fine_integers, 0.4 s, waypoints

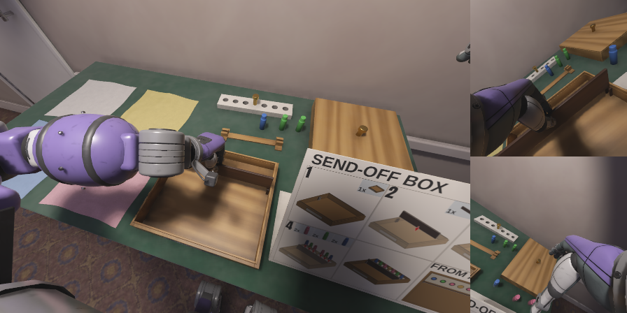R 447 -208 1169, 0 0 -100, 100 0 0, 96, tips 15 -12 123, 21 106 124, 4 106 125, -13 107 122. L 395 151 871, 5 -4 -100, -99 10 -5, 1, tips 15 -37 124, 20 -54 126, 4 -53 125, -12 -51 122. Base. Head 18 55. Camera 158 22 1292, 54 18 -82, 31 -95 0
44678,-20841,116904,-22213,-22213,-55,9600,1494,-1203,12306,2112,10563,12424,394,10632,12533,-1255,10667,12163,39536,15122,87081,-20946,23248,-946,108,1538,-3722,12433,1987,-5371,12564,440,-5290,12522,-1225,-5056,12172,0,0,0,3147,9616

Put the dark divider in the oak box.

44675,-20842,116903,-22213,-22213,-54,9600,1492,-1200,12307,2112,10562,12425,393,10631,12533,-1256,10666,12164,39534,15110,85978,-20948,23246,-943,0,1517,-5294,11884,1964,-4226,12117,450,-5070,12431,-1177,-4832,12066,-28,28,1,3143,9620
